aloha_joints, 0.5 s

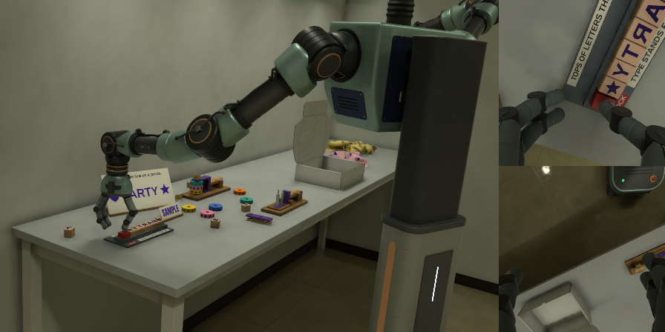R joints -16 126 104 122 -66 -78, 448 -462 1158, 0 0 -100, 0 100 0, 126, tips 0 -75 146, 12 74 147, -12 74 147. L joints 27 34 50 30 -83 23, 506 543 812, 0 0 -100, -72 -69 0, 37, tips 0 27 145, 12 -27 146, -12 -26 146. Torso joints 784. Base. Camera -899 1079 1346, 80 -56 -22, -56 -83 8
[0.477, 0.595, 0.878, 0.527, -1.450, 0.398, 0.29, 0.000, 0.027, 0.145, 0.012, -0.027, 0.146, -0.012, -0.026, 0.146, -0.277, 2.193, 1.809, 2.121, -1.160, -1.360, 1.00, 0.000, -0.075, 0.146, 0.012, 0.074, 0.147, -0.012, 0.074, 0.147, 0.784, 0.000, 0.000, 0.000]

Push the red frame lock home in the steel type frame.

[0.481, 0.590, 0.864, 0.520, -1.438, 0.394, 0.29, 0.000, 0.027, 0.145, 0.012, -0.027, 0.146, -0.012, -0.027, 0.146, -0.277, 2.193, 1.809, 2.121, -1.160, -1.361, 1.00, 0.000, -0.075, 0.146, 0.012, 0.074, 0.147, -0.012, 0.074, 0.147, 0.784, 0.000, 0.000, 0.000]
